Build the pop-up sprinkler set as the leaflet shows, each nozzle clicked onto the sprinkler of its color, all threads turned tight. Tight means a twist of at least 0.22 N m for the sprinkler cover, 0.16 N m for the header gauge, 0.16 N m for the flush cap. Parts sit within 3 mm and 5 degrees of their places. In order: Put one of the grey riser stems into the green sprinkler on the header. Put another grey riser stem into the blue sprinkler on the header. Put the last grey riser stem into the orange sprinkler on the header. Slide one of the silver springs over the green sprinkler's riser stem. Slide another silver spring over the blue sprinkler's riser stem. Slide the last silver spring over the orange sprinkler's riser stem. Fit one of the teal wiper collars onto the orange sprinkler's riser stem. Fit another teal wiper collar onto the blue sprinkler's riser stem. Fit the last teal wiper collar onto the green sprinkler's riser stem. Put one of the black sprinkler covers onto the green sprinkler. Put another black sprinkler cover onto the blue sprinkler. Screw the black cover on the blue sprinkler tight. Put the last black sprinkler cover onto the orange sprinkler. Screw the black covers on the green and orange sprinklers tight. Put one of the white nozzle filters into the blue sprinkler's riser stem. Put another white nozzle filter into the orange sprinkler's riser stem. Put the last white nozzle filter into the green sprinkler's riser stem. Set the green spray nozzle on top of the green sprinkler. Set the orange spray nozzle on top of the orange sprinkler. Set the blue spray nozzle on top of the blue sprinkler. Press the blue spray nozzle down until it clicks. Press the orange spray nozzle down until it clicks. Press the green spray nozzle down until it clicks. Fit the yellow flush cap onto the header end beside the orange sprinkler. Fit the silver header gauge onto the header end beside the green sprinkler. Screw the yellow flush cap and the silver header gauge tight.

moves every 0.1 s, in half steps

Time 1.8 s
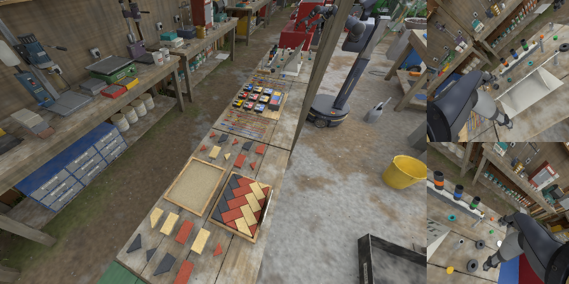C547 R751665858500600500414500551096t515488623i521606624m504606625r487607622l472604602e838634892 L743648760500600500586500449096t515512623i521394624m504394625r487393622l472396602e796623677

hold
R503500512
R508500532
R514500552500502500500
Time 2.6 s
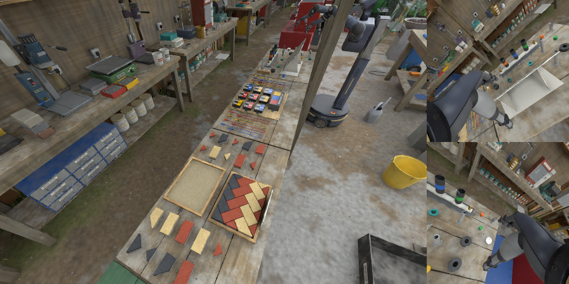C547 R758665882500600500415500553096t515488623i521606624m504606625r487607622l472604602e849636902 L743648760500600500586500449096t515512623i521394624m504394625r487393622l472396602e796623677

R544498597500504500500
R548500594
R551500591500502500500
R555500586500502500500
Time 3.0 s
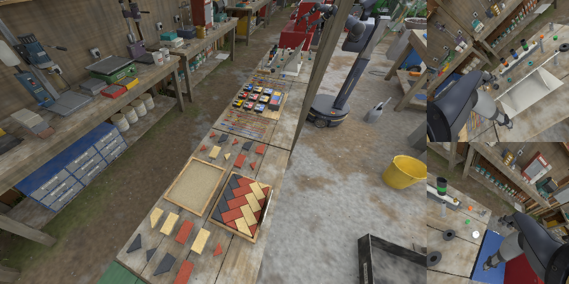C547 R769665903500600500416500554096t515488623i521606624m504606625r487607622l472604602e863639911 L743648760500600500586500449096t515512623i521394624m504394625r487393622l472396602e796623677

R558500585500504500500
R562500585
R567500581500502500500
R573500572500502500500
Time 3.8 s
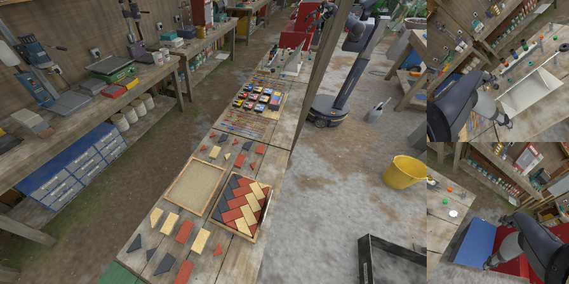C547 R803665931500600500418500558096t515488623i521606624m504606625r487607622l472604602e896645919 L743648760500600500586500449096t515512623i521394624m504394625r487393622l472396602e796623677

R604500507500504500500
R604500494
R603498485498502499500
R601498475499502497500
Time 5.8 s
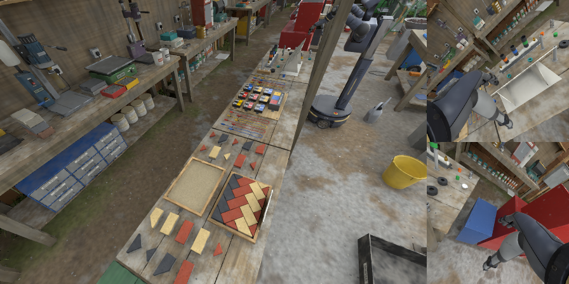C547 R863665910500600499420501560096t515488623i521606624m504606625r487607622l472604602e952658898 L751649752501600500588499452096t515512623i521394624m504394625r487393622l472396602e804623671

R510494492 L513494491 B448499529
B444498531
R499500502 L500500500 B444498531
B449499527
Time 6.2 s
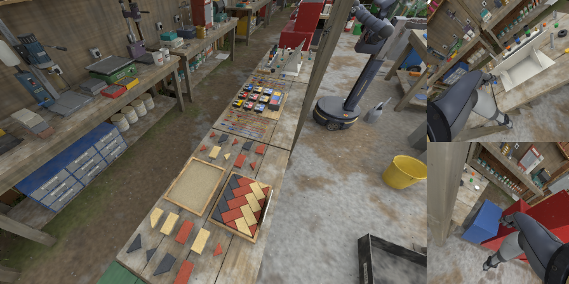C547 R873665895500600500414500552096t515488623i521606624m504606625r487607622l472604602e961658893 L777648726500600500592500461096t515512623i521394624m504394625r487393622l472396602e836623653

B459499520
B472499515
L493502506 B487500507
hold
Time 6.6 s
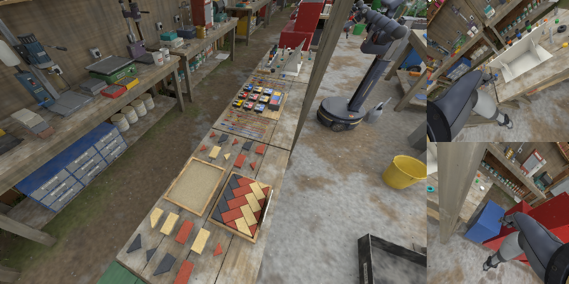C547 R879664889499600500413499548096t515488623i521606624m504606625r487607622l472604602e967658890 L789647717499600500593501464096t515512623i521394624m504394625r487393622l472396602e854623644

R491504505 B500500500
hold
B497500502
B496500503
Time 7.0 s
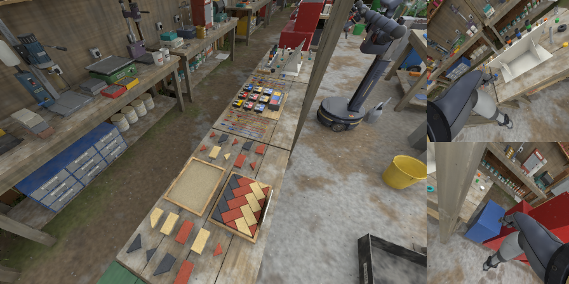C547 R878665889500600500412500548096t515488623i521606624m504606625r487607622l472604602e967658890 L789648718500600500593500464096t515512623i521394624m504394625r487393622l472396602e854623644

B495500503
B494500503
B493500504
B493500504
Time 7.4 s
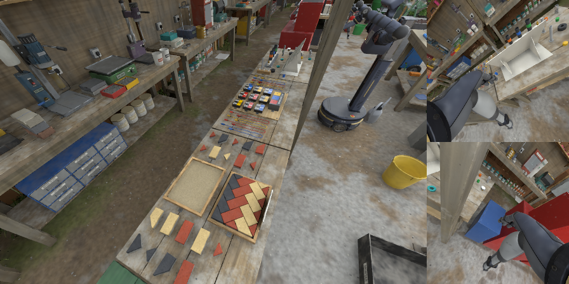C547 R879665888500600500412500547096t515488623i521606624m504606625r487607622l472604602e969658890 L791648715500600500594500465096t515512623i521394624m504394625r487393622l472396602e857623643

B493500504
B492500505
B491500505
B490500505
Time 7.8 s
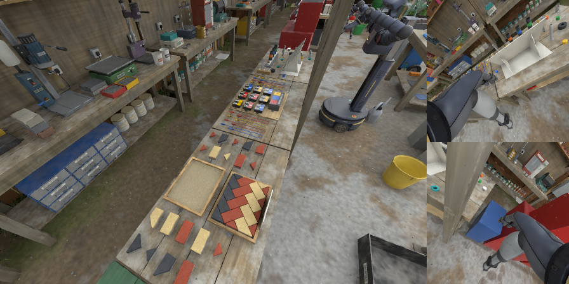C547 R881665886500600500411500546096t515488623i521606624m504606625r487607622l472604602e970658889 L795648712500600500594500466096t515512623i521394624m504394625r487393622l472396602e862623641

B490500505
B490500506
B490500506
B490500506
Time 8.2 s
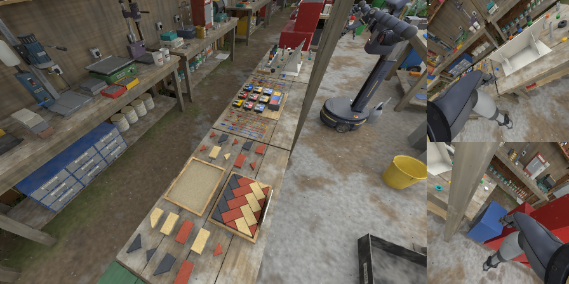C547 R883665884500600500410500545096t515488623i521606624m504606625r487607622l472604602e972658888 L801648708500600500595500468096t515512623i521394624m504394625r487393622l472396602e869623638

B489500506
L500500500 B489500506
B490500505
B490500505
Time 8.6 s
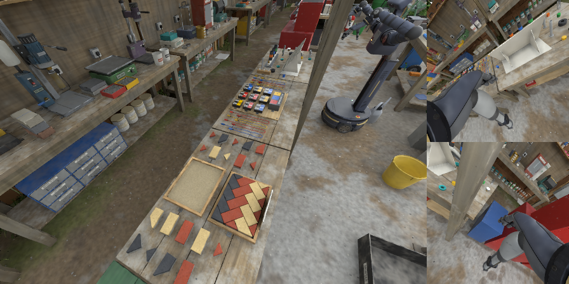C547 R885665881500600500410500543096t515488623i521606624m504606625r487607622l472604602e974658887 L806648705500600500595500470096t515512623i521394624m504394625r487393622l472396602e875623636

B490500506
B490500506
B490500505
B491500505
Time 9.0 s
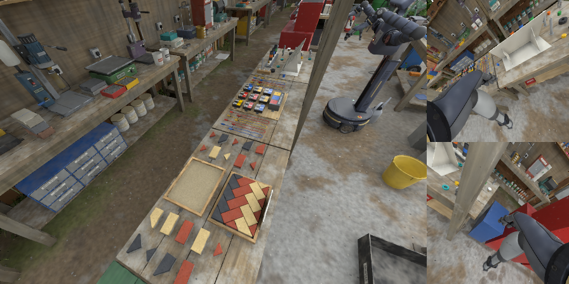C547 R887665879500600500409500541096t515488623i521606624m504606625r487607622l472604602e976658887 L811648701500600500596500471096t515512623i521394624m504394625r487393622l472396602e881623633

B492500505
B492500504
B493500504
B494500503
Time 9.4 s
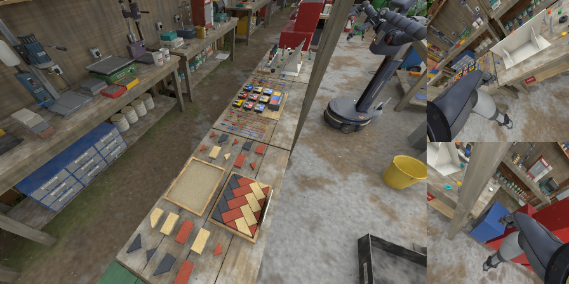C547 R889665878500600500408500540096t515488623i521606624m504606625r487607622l472604602e978658886 L815648698500600500596500473096t515512623i521394624m504394625r487393622l472396602e886623631

B494500503
B495500503
B496500502
B497500502
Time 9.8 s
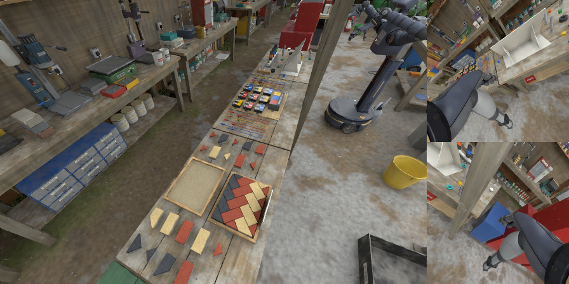C547 R890665877500600500408500540096t515488623i521606624m504606625r487607622l472604602e979658886 L817648697500600500596500473096t515512623i521394624m504394625r487393622l472396602e889623630

B498500501
hold
hold
hold
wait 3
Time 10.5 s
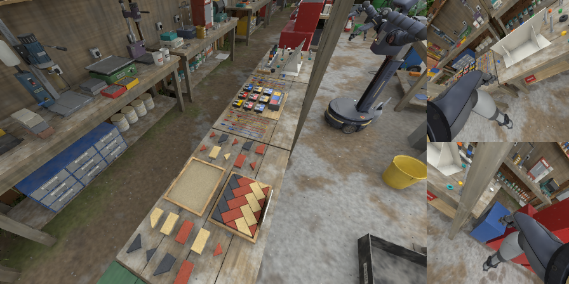C547 R890665876500600500408500539096t515488623i521606624m504606625r487607622l472604602e979658886 L817648697500600500596500473096t515512623i521394624m504394625r487393622l472396602e890623630

hold
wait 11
R492500483 L495514515501502503500
R482500468 L492530532503504508500
R473500457 L488540541505504509500
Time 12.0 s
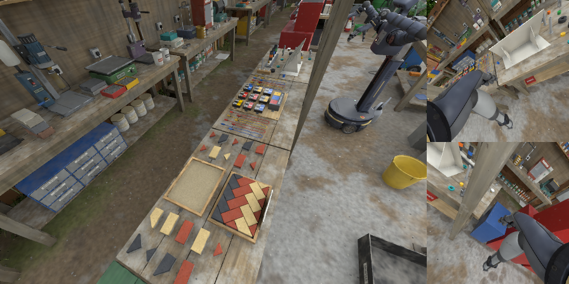C547 R888665873500600500408500540096t515488623i521606624m504606625r487607622l472604602e976657887 L817651700497600501596503472096t515512623i521394624m504394625r487393622l472396602e889623630

R470500449500498500500 L486544546506506511500
R468500444 L488550552505506513500
R466500439 L490554557505506513500
R463498435500498500500 L491558559507508514500
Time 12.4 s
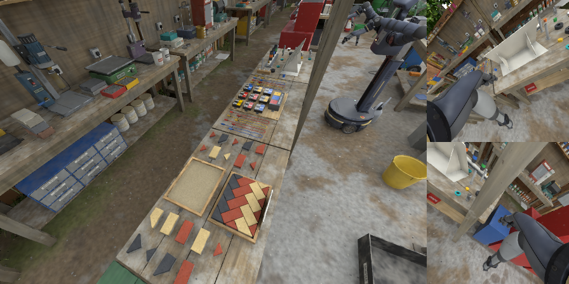C547 R881665861500600500408500539096t515488623i521606624m504606625r487607622l472604602e965653891 L813662712488599505594512468096t515512623i521394624m504394625r487393622l472396602e885621633

R461498432 L492560562507508514500
R460500429 L496564562509508515500
R460500427e409466503 L501564562508508517500e454502523
R460500427500498500500 L506564560508508517500e446512526
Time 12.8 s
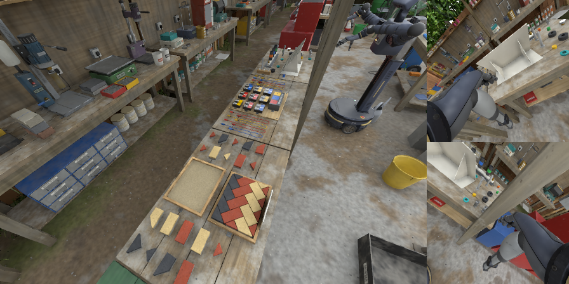C547 R873665845500600500407500538096t515488623i521606624m504606625r487607622l472604602e945646893 L812676726478597510590525463096t515512623i521394624m504394625r487393622l472396602e877619638

R459498426 L511564558508508517500e441518528
R460500429498498499500 L517564556509508515500e438526531
R461500432 L519562555507508514500e435532537
R464500433 L523558552507508514500e436536539
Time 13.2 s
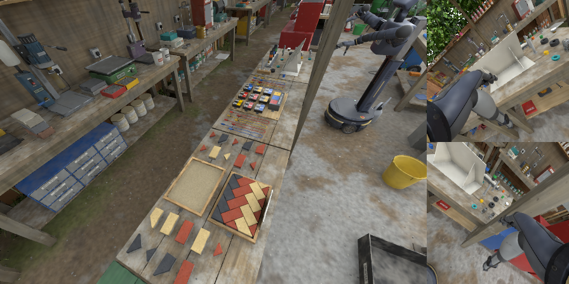C547 R864665829500600500407500537096t515488623i521606624m504606625r487607622l472604602e924639889 L815690738468593517584536459096t515512623i521394624m504394625r487393622l472396602e863623646

R467500437500498500500 L524554548507508514500e439528552
R469498442 L524550544507506514500e442512560
R470498449499498502500 L524548539506506511500e447506568
R474500455 L520540533504506511500e454516558
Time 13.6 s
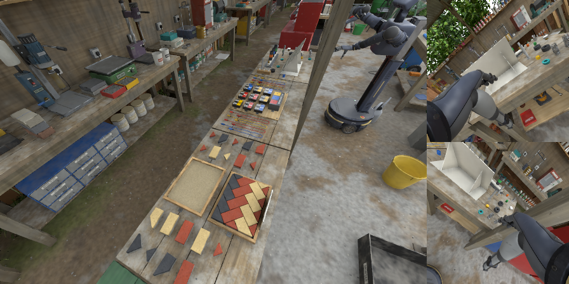C547 R856664816500600500407500536096t515488623i521606624m504606625r487607622l472604602e908634882 L820701748460589523578546457096t515512623i521394624m504394625r487393622l472396602e850627659

R480500462 L516532527503506508500e465526543
R490500478 L510518516
L505506504501500503500
R502498501
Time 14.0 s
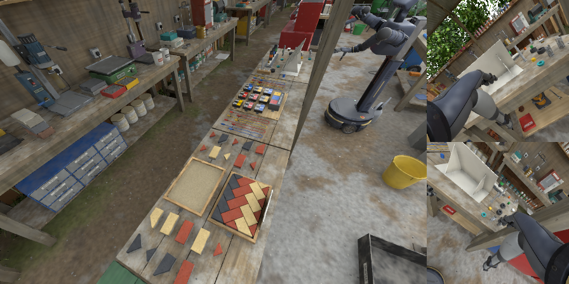C547 R854664811500600500406500535096t515488623i521606624m504606625r487607622l472604602e902632878 L822706752457587525575550456096t515512623i521394624m504394625r487393622l472396602e845631665

hold
hold
hold
L499500497
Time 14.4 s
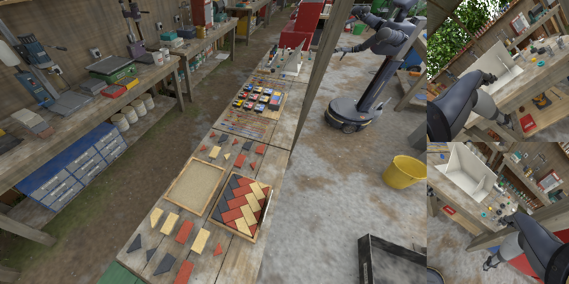C547 R854664811500600500406500535096t515488623i521606624m504606625r487607622l472604602e902632878 L822706752457587525575550456096t515512623i521394624m504394625r487393622l472396602e845631665

L498500499
hold
L500500500
hold
hold
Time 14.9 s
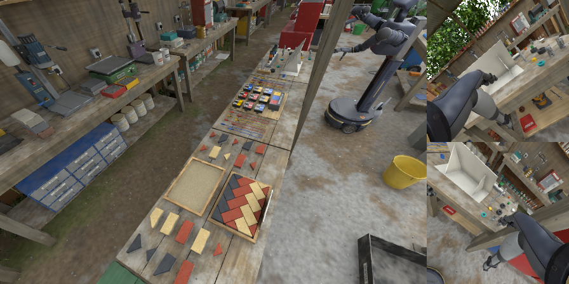C547 R854664811500600500406500535096t515488623i521606624m504606625r487607622l472604602e902632878 L822706752457587525575550456096t515512623i521394624m504394625r487393622l472396602e845631665

Re506490501
Re520468500
Re529450498
Re534444493
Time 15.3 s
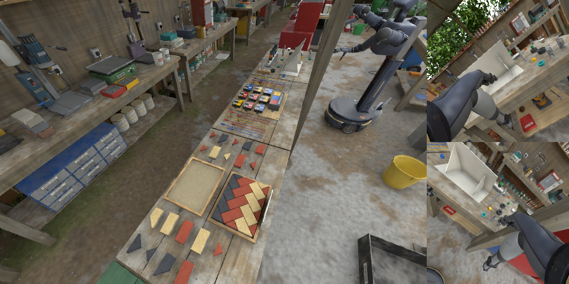C547 R854664811500600500406500535096t515488623i521606624m504606625r487607622l472604602e906626878 L822706752457587525575550456096t515512623i521394624m504394625r487393622l472396602e845631665

Re535444491
Re534446487
Re533446484
Re535446481
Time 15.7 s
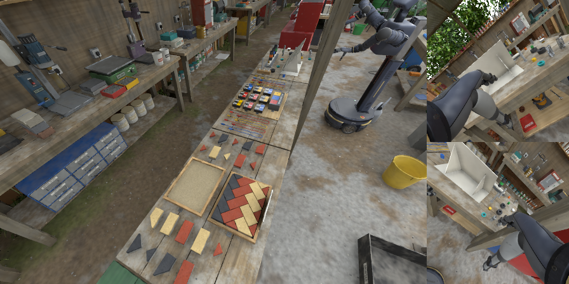C547 R854664811500600500406500535096t515488623i521606624m504606625r487607622l472604602e914614875 L822706752457587525575550456096t515512623i521394624m504394625r487393622l472396602e845631665

Re535446476
Re534446474
Re534446469
Re533448465
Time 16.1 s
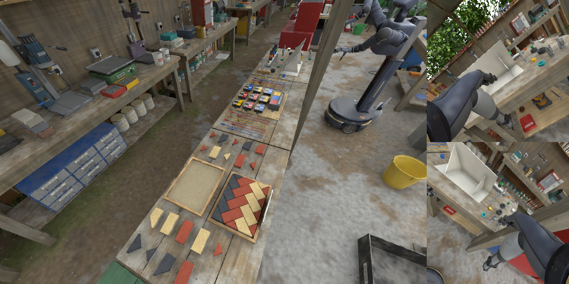C547 R854664811500600500406500535096t515488623i521606624m504606625r487607622l472604602e921602870 L822706752457587525575550456096t515512623i521394624m504394625r487393622l472396602e845631665

Re525466474
hold
hold
hold
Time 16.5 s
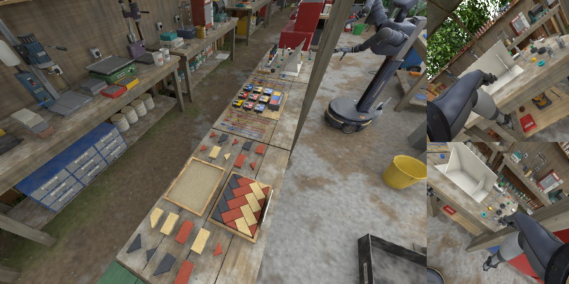C547 R854664811500600500406500535096t515488623i521606624m504606625r487607622l472604602e925597866 L822706752457587525575550456096t515512623i521394624m504394625r487393622l472396602e845631665

hold
hold
B500500505
B500500515
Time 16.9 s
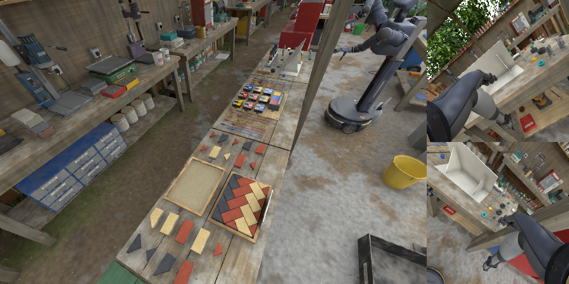C547 R854664811500600500406500535096t515488623i521606624m504606625r487607622l472604602e924597866 L822706752457587525575550456096t515512623i521394624m504394625r487393622l472396602e845631664

B500500527
R499500497 L499500497 B500500539
L500500496 B500500548
B500500557
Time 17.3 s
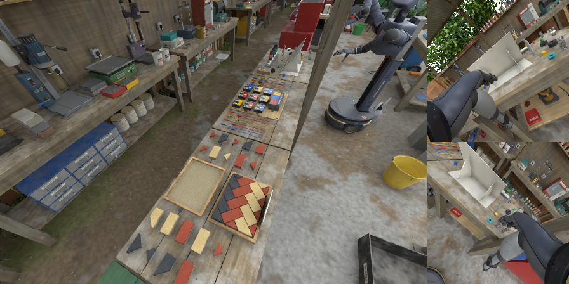C547 R848664800500600500403500524096t515488623i521606624m504606625r487607622l472604602e911597863 L823706738454587520579550465096t515512623i521394624m504394625r487393622l472396602e856631653

R499500497 B500500564
R499500497500498500500 B500500569
L501500498 B500500573
B500500576
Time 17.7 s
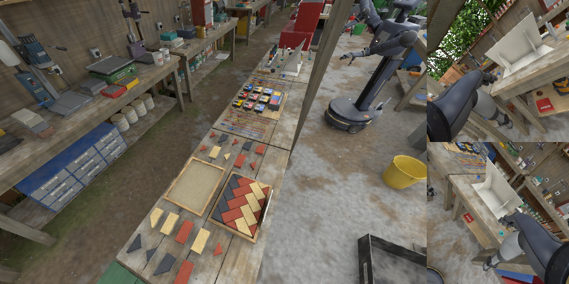C547 R839664778500600500400500503096t515488623i521606624m504606625r487607622l472604602e889597853 L828706712451587510585550482096t515512623i521394624m504394625r487393622l472396602e878631636

B500500577
B500500576
B500500573
B500500568
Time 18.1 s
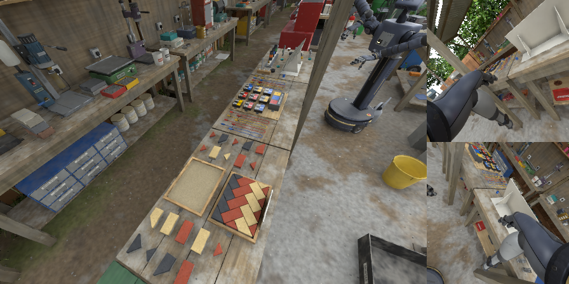C547 R836664753500600500402500480096t515488623i521606624m504606625r487607622l472604602e867597837 L841706686450587498586550502096t515512623i521394624m504394625r487393622l472396602e907631624

B500500561
B500500554
B500500545
B500500535
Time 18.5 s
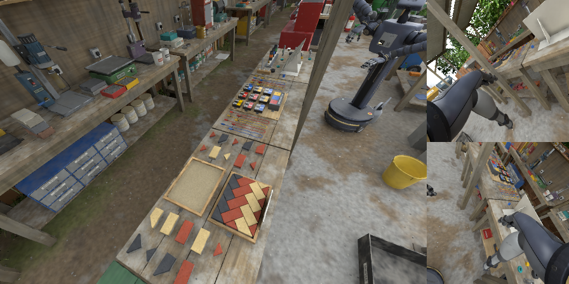C547 R838664734500600500407500463096t515488623i521606624m504606625r487607622l472604602e854597822 L854706669451587490585550517096t515512623i521394624m504394625r487393622l472396602e929631619

R498500504 L499500502 B500500524
B500500513
R498500504500502500500 L497498503 B503500506
B511500509
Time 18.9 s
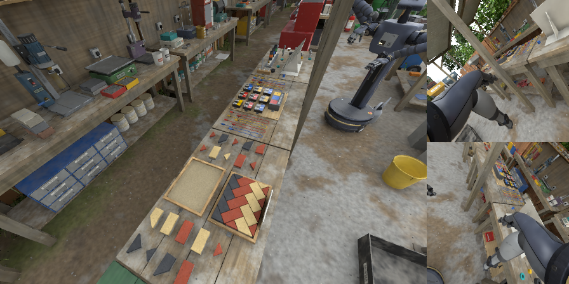C547 R838664729500600500409500459096t515488623i521606624m504606625r487607622l472604602e850598818 L857706665451586487584550521096t515512623i521394624m504394625r487393622l472396602e935631618

R498500499 B522500519
B534501531
L496506494 B544502540
B552502546
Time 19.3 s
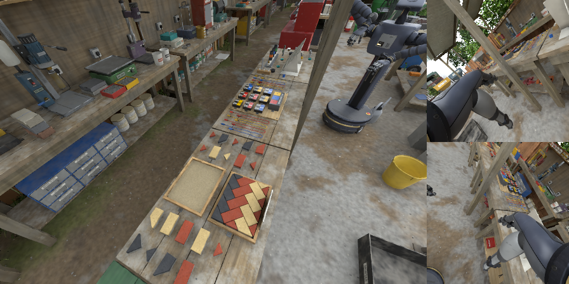C547 R829664713500600499412500452096t515488623i521606624m504606625r487607622l472604602e833597802 L854705650453586483582550528096t515512623i521394624m504394625r487393622l472396602e935631611

R500502496 L500502496 B558502551
R501500498 L501500498 B562503556
B564503558
B564503556
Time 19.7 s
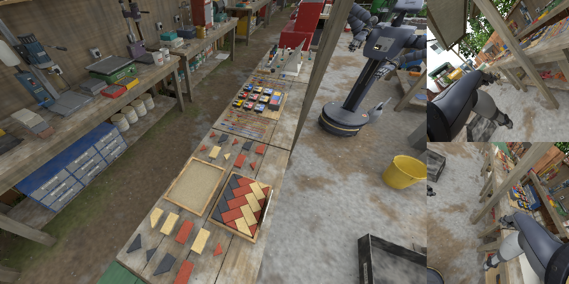C547 R815664679500600500422500438096t515488623i521606624m504606625r487607622l472604602e803597767 L849706621456587476576550542096t515512623i521394624m504394625r487393622l472396602e937631596

B561503554
B555503550
B548502543
B539502535
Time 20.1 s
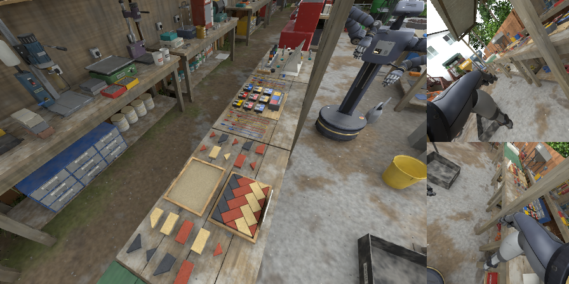C547 R807665645500600500432500426096t515488623i521606624m504606625r487607622l472604602e782597731 L850706594461587469569550553096t515512623i521394624m504394625r487393622l472396602e940631583

B529501526
B518501515
R501498507 L499496506
L499496506
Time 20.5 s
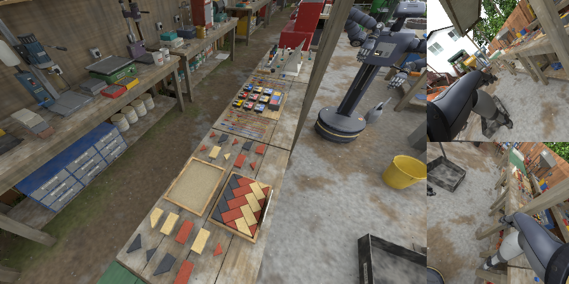C547 R805665633500600500436501423096t515488623i521606624m504606625r487607622l472604602e776597718 L851706584462587467566550557096t515512623i521394624m504394625r487393622l472396602e941631578

hold
hold
hold
hold
